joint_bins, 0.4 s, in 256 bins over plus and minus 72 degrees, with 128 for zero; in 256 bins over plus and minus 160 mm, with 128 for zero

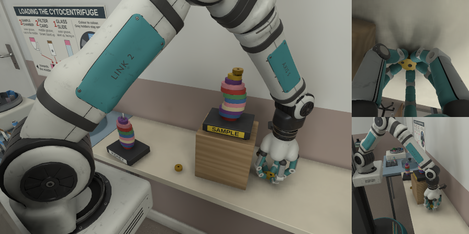R joints 39 39 101 2 41 84, 483 -334 17, 0 3 -100, -57 -82 -2, 23, tips 0 -20 146, 13 -4 145, 10 14 146, -13 18 145, -23 -7 146. Torso joints 637. Camera -78 -296 523, 76 40 -51, 45 -89 -3

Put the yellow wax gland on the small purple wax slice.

128 123 128 128 133 128 14 128 128 129 128 128 128 128 128 128 128 128 128 128 128 128 128
